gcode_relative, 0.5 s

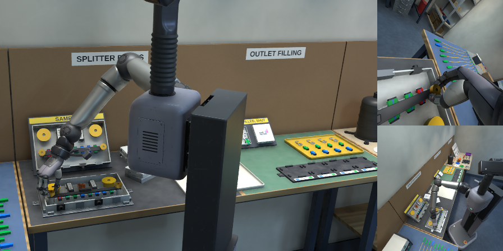R 454 -98 52, 0 0 -100, 33 94 0, 20, tips 13 22 104, 20 54 106, 6 55 106, -8 34 55. Base. Camera -368 1147 857, 27 -90 -36, -95 -31 6

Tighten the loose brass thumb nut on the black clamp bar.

G91 G1 X-0.1 Y2.3 Z-0.2 A0.1 B0.1 C-32.1 S3.3
M100 (thumb) -0.4 6.0 -2.1
M100 (index) -0.2 -2.4 -0.5
M100 (middle) -0.2 -3.8 -1.2
M100 (ring) 0.0 0.7 -3.5
